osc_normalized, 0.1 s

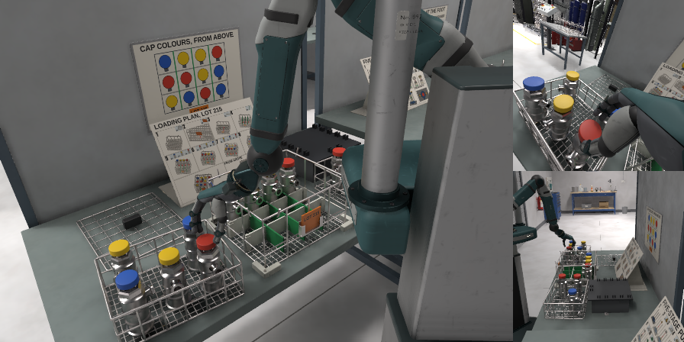R 131 499 922, -29 22 -93, 61 79 0, 50, tips 15 14 125, 24 79 126, 6 80 126. Base. Camera -559 307 1443, 88 9 -46, 7 -100 -6

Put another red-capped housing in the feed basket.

[-0.002, 0.000, -0.034, 0.000, 0.000, 0.000, 0.12, 0.000, 0.008, 0.000, 0.000, -0.014, 0.000, 0.000, -0.015, 0.000, 0.000, 0.000, 0.000]
